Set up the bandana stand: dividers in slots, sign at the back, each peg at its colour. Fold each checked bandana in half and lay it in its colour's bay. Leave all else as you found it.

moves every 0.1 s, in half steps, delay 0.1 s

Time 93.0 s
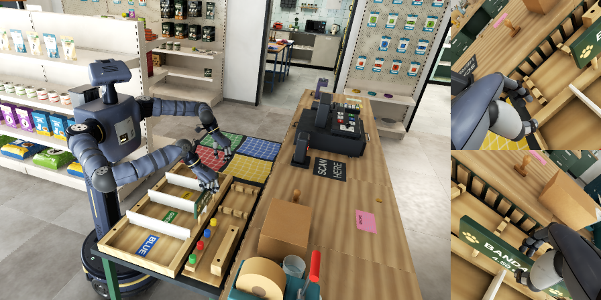C529 R488688504499600506596502471028t515525624i524568626m506568625r490540563l479539558e397654467 L502686568500600500413500550030t515476625i524431626m506431626r490460566l479461560e470657659

Rr500500502
Rr500500502
hold
hold
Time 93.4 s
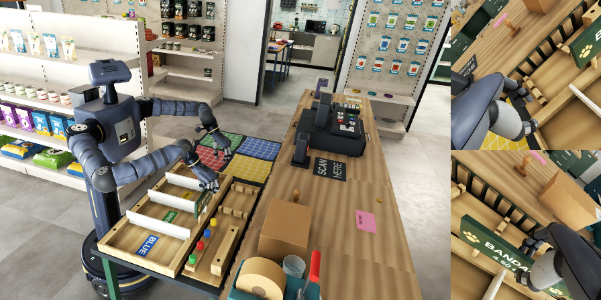C529 R488688504499600506596502470028t515525624i524568626m506568625r490540566l479539560e397654467 L502686568500600500413500550030t515476625i524431626m506431626r490460566l479461560e470657659

hold
R500492502t500496500i500504500m500505500
R500484502t500492500i500508500m500508500
R500470500
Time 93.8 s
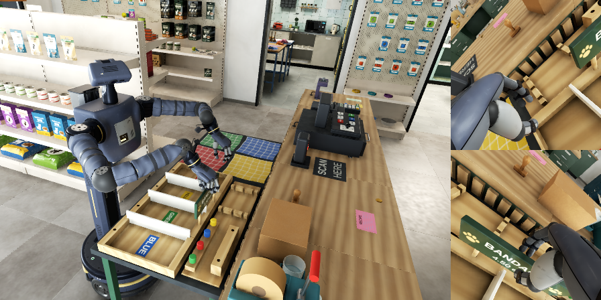C529 R488687504499600506596502470032t514523624i524570626m506570625r490540566l479539560e397654467 L502686568500600500413500550030t515476625i524431626m506431626r490460566l479461560e470657659

R500460500m500504500
R500456500500498500500
R500458498500494500500
R501468494500486500500
